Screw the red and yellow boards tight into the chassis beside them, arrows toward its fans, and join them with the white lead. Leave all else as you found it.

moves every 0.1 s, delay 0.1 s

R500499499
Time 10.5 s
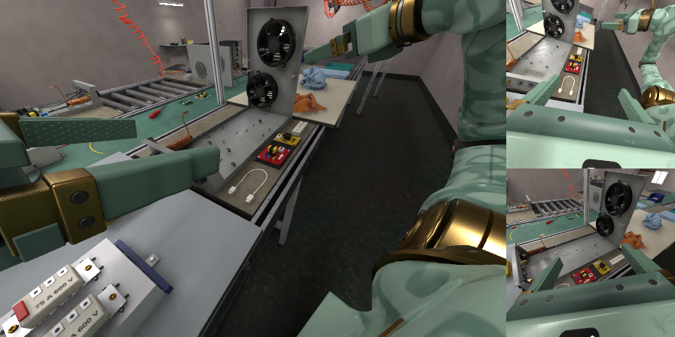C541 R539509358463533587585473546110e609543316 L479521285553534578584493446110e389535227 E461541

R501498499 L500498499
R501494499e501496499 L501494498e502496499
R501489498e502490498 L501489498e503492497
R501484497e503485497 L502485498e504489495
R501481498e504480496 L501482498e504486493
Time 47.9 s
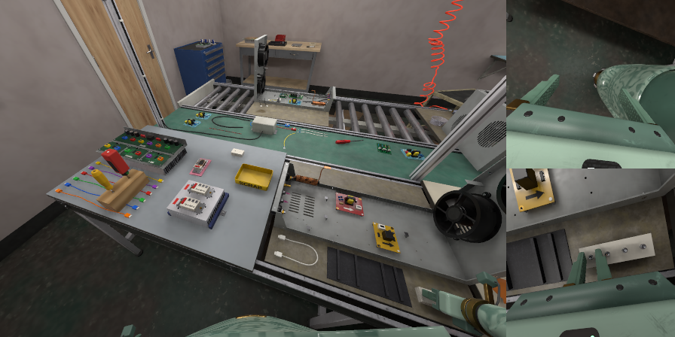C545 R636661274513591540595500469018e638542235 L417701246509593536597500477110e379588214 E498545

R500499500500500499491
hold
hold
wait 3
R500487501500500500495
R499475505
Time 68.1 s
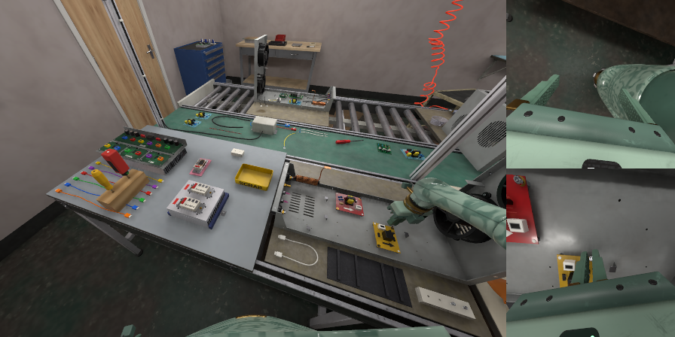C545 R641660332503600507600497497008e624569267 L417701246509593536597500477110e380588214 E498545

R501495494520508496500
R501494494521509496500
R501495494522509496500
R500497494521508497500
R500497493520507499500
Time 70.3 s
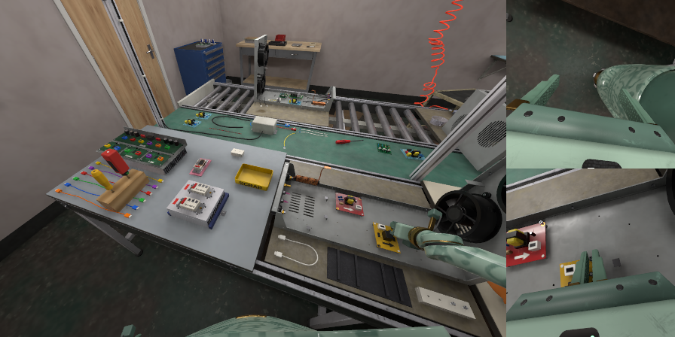C545 R641659330521573565595500469008e632569242 L417701246509593536597500477110e379588214 E498545

hold
hold
hold
R500501500
hold
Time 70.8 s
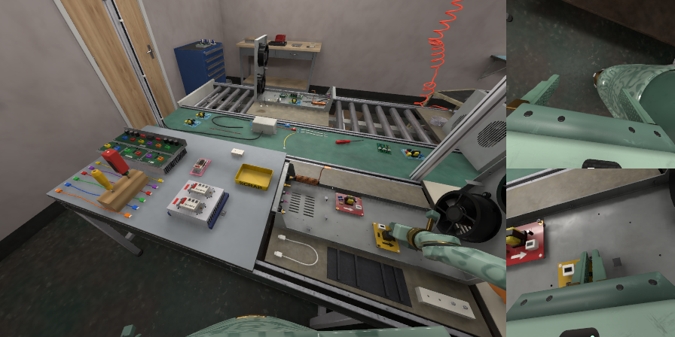C545 R641661330522572565595500469008e631570242 L417701246509593536597500477110e379588214 E498545

hold
R500500500
hold
hold
R500500500500500500510
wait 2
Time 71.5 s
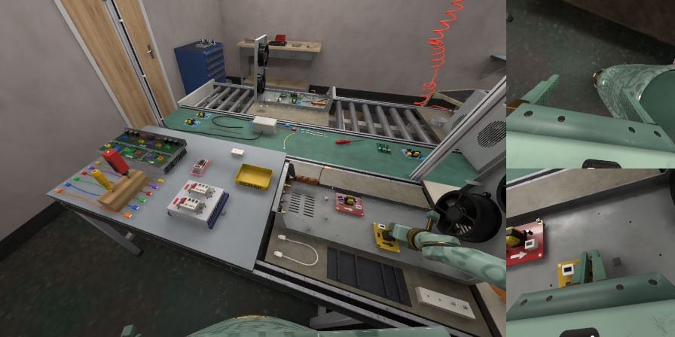C545 R641661330522573565595500469018e631571242 L417701246509593536597500477110e380588214 E498545

hold
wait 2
R500487498499500500500
R500475494
R500477478495500502500
R499487461491499503500
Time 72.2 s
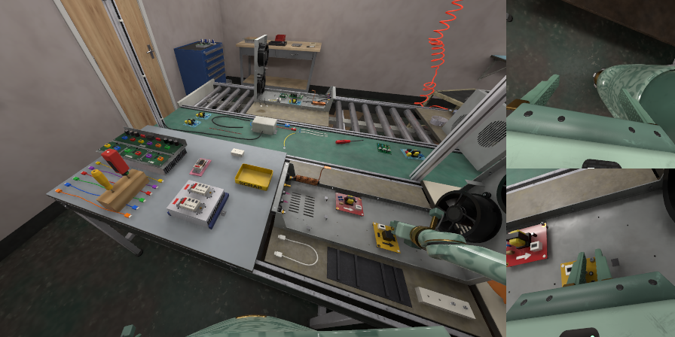C545 R641656329522573565595500469018e633565241 L417701246509593536597500477110e379588214 E498545

R499496451489499503500
R499501447489500504500
R499502447489500504500
R501501447489500504500
R505500447490500503500
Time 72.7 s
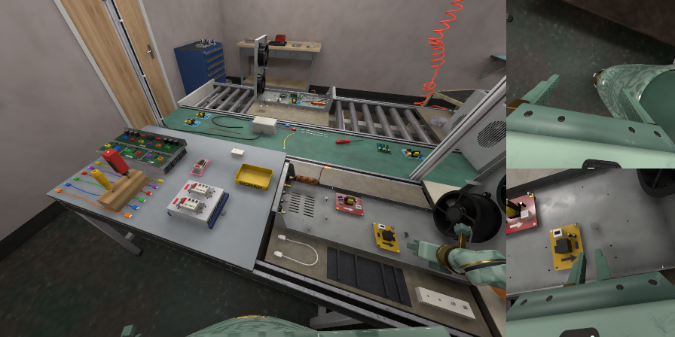C545 R640653304517585551595500469018e638544241 L417701246509593536597500477110e379588214 E498545

R509499447492500502500
R515498450495500502500
R520498454
R520501460
R516505469
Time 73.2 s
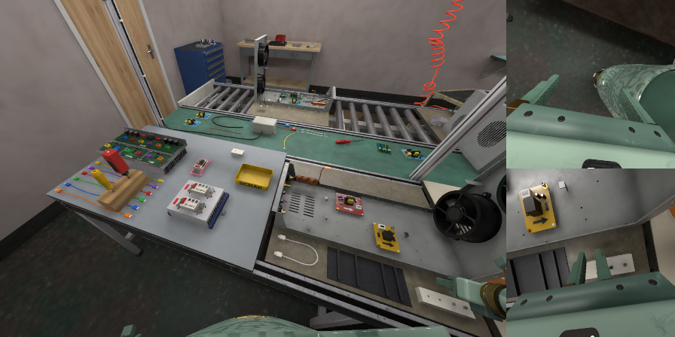C545 R646652278513590541595500469018e638532239 L417701246509593536597500477110e380588214 E498545

R509507482
R503508494
hold
hold
R500500500
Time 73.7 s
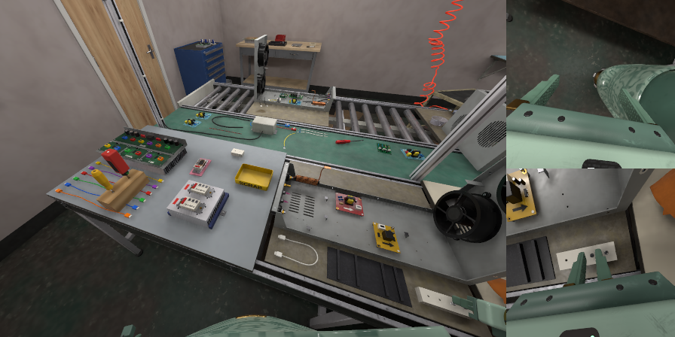C545 R651655269513591540595500469018e638534236 L417701246509593536597500477110e379588214 E498545

hold
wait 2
R500508501
R500515501
R500515501
R500510500
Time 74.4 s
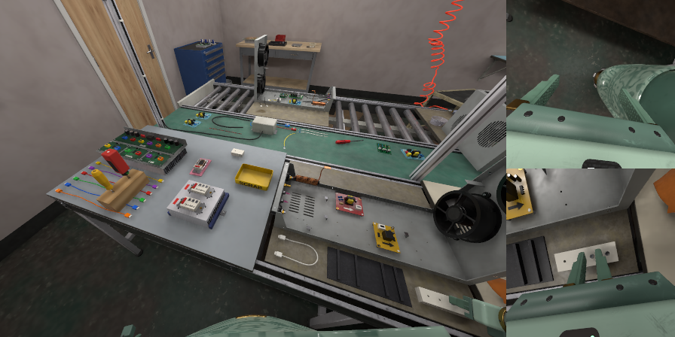C545 R651659269513591540595500469018e638537237 L417701246509593536597500477110e380588214 E498545

R500505500
hold
hold
hold
R500499500499501500491
hold
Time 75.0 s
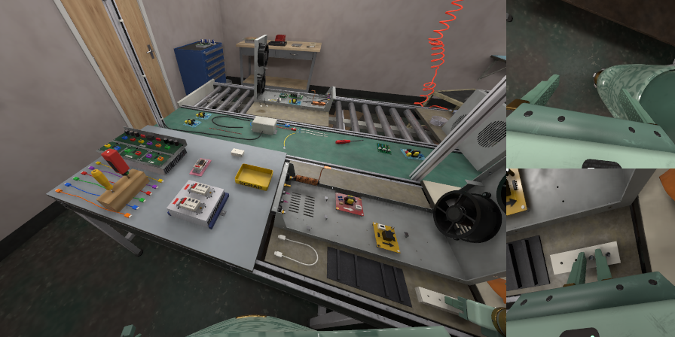C545 R651662270513591540595500469018e638540237 L417701246509593536597500477110e379588214 E498545

R500500500500500500500
hold
hold
hold
R499487501500500500495
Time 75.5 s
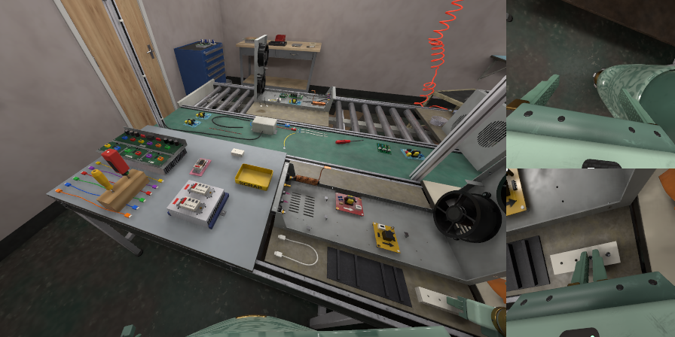C545 R651661270513591540595500469009e638540237 L417701246509593536597500477110e379588214 E498545

R497475504
R489474515
R479481527
R473490538
R469498542
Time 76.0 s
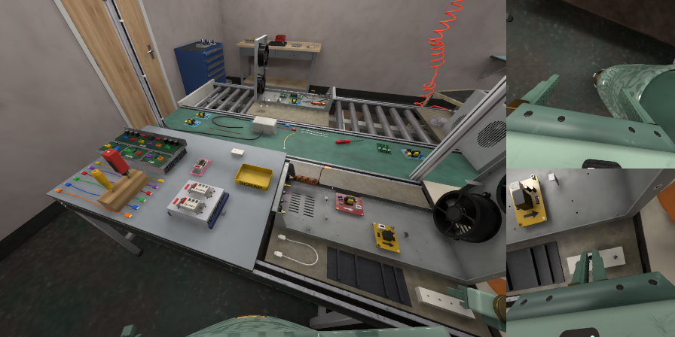C545 R646652276513591540595500469008e638531238 L417701247509593536597500477110e380588214 E498545

R468501543
R467500543
R468499544
R469499544
R470499544
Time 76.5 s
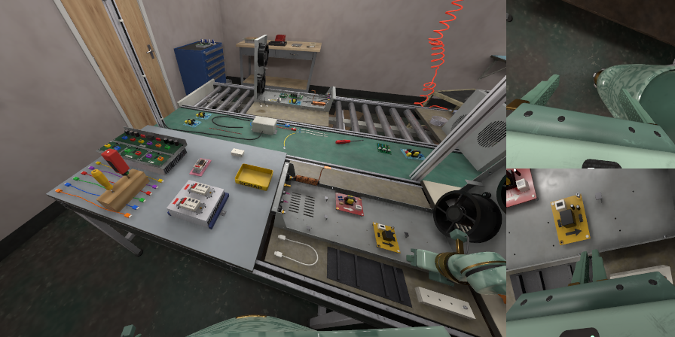C545 R629652299514591540595500469008e638540243 L417701246509593536597500477110e380588214 E498545

R469499544e491558493
R468499544
R468499543
R468500543
R468500543
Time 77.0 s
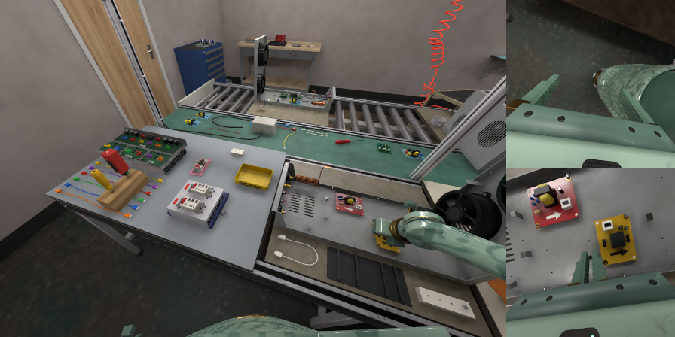C545 R612652322513591540595500469008e632569241 L417701246509593536597500477110e379588214 E498545

R468500543
R469501542
R474506537
R479511528
R489512515
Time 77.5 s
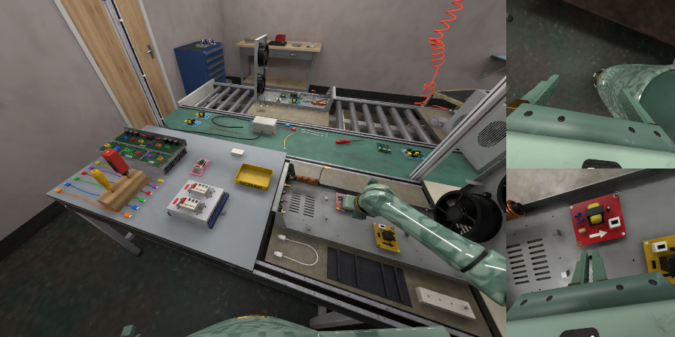C545 R595654346513591539595500469008e614590260 L417701246509593536597500477110e379588214 E498545

R497510504
R501506499
R501502499
hold
hold
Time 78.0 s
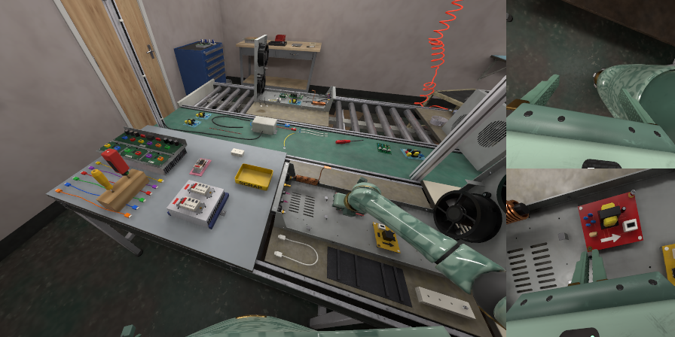C545 R593657349513591540595500469008e612591261 L417701246509593536597500477110e379588214 E498545

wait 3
R502502506
R503504512
R502505511
R501506505
R501505501
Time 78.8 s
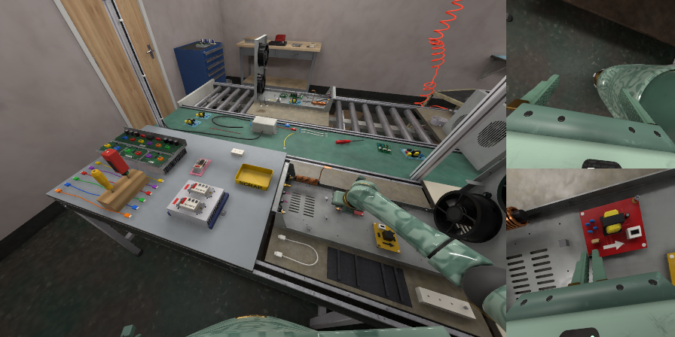C545 R594660353513591540595500469008e609592264 L417701246509593536597500477110e379588214 E498545

R500505500
hold
hold
hold
R500500500
R499498500
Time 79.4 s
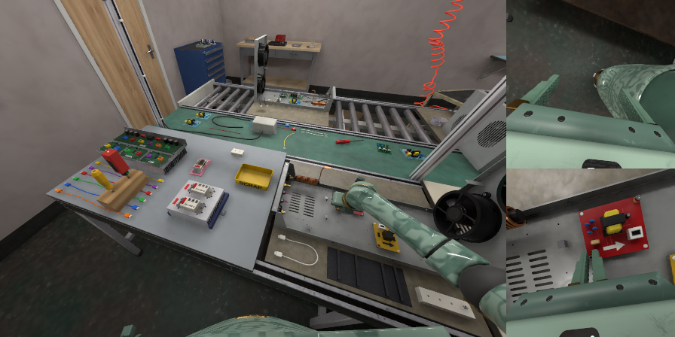C545 R594660353514591540595500469008e609592265 L417701246509593536597500477110e379588214 E498545

hold
hold
hold
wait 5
R499501500
hold
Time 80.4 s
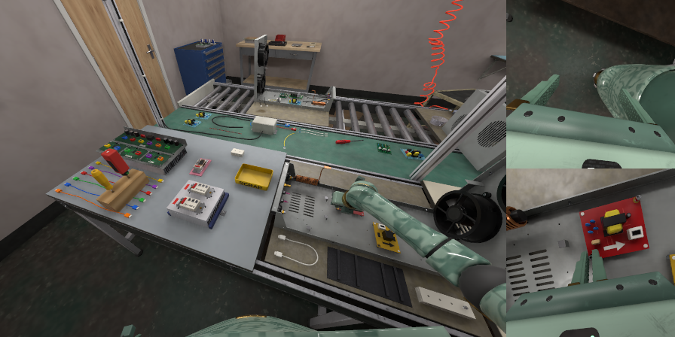C545 R594660353513591540595500469008e609592265 L417701246509593536597500477110e379588214 E498545

R500502500
hold
hold
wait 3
R500501500
R500502500
